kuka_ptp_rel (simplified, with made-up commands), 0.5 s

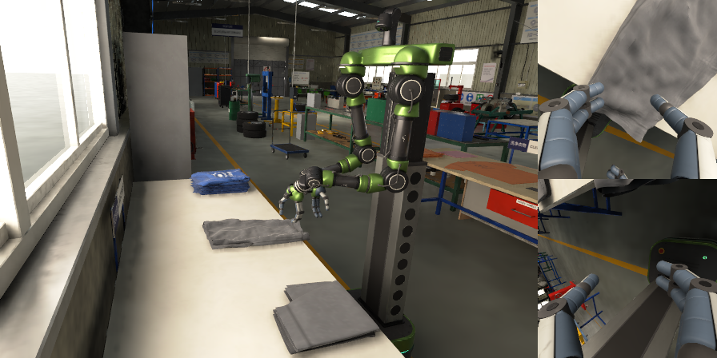R joints 10 -24 97 77 -100 68, 267 -57 83, -1 66 -75, 8 -75 -66, 80, tips 0 -49 146, 12 48 147, -12 48 147. L joints -20 -6 101 31 -54 128, 485 23 111, 21 -8 -97, 48 -86 17, 64, tips 0 41 146, 12 -40 147, -12 -40 147. Torso joints 758. Base. Camera 1069 1465 746, -30 -91 -28, -95 31 3

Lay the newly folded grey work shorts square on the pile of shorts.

R: PTP_REL {A1 4.89, A2 1.74, A3 -7.31, A4 7.23, A5 0.89, A6 -4.60}
R: GRIP(79.9)
L: PTP_REL {A1 6.08, A2 -9.59, A3 2.35, A4 22.04, A5 8.90, A6 -19.59}
L: GRIP(64.4)
